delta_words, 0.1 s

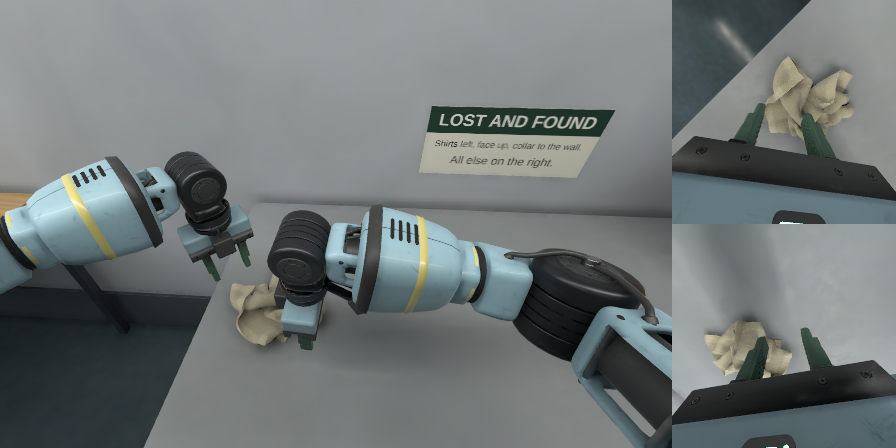R -44 477 292, -1 100 8, -14 8 -99, 47. L -207 457 413, 2 100 7, 83 -5 55, 51. Base. Head 0 40. Camera 603, 0 64 77, 100 0 0

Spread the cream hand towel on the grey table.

R right 0 L left 1 down 12 near 7 tipnear 1 cw 9 B500500500 E500501
